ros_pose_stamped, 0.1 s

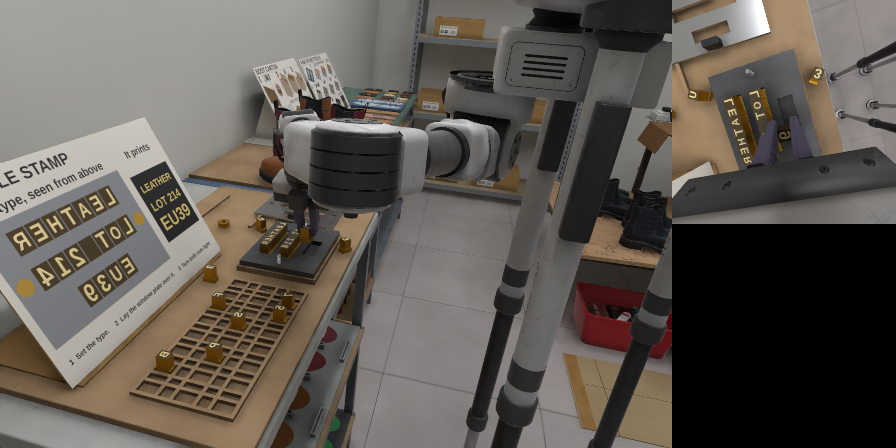R 541 -43 83, 0 -29 -96, -100 4 -1, 17. Base. Camera 264 805 502, 23 -88 -42, -96 -28 6
pose: {position: {x: 0.5408, y: -0.0433, z: 0.0830}, orientation: {x: 0.684, y: -0.714, z: 0.103, w: 0.102}}
gripper: {position: 0.0173}
base: {forward: 0.0000, left: 0.0000, turn_left: 0.000}

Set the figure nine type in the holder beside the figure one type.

pose: {position: {x: 0.5306, y: -0.0413, z: 0.0699}, orientation: {x: 0.705, y: -0.692, z: 0.110, w: 0.108}}
gripper: {position: 0.0002}
